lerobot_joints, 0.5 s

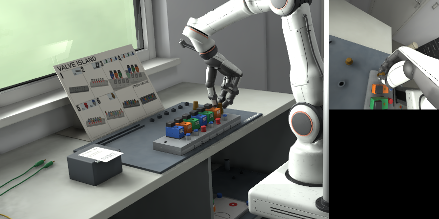R joints 12 7 106 -53 89 83, 509 -186 81, 5 17 -98, -37 -91 -17, 8, tips 22 49 176, 33 74 177, 9 82 178, -14 61 80, -31 60 72. Torso joints 403. Base. Camera -564 1422 656, 61 -74 -29, -78 -62 -8
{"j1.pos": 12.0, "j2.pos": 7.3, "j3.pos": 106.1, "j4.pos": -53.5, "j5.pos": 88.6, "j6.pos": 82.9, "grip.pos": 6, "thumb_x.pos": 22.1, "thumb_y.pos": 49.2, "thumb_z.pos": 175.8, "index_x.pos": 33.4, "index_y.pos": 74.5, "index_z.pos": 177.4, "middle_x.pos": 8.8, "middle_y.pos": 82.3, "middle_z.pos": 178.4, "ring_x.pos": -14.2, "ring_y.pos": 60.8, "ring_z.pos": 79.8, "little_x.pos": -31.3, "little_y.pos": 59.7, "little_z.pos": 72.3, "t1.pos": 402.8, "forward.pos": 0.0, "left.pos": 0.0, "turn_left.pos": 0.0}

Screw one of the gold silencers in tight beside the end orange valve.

{"j1.pos": 19.4, "j2.pos": 28.2, "j3.pos": 79.9, "j4.pos": -57.8, "j5.pos": 136.3, "j6.pos": 99.2, "grip.pos": 0, "thumb_x.pos": 22.2, "thumb_y.pos": 61.4, "thumb_z.pos": 172.2, "index_x.pos": 32.3, "index_y.pos": 70.5, "index_z.pos": 175.5, "middle_x.pos": 7.8, "middle_y.pos": 71.4, "middle_z.pos": 173.4, "ring_x.pos": -14.6, "ring_y.pos": 60.4, "ring_z.pos": 79.9, "little_x.pos": -30.8, "little_y.pos": 59.7, "little_z.pos": 72.5, "t1.pos": 402.7, "forward.pos": 0.0, "left.pos": -0.1, "turn_left.pos": 0.0}
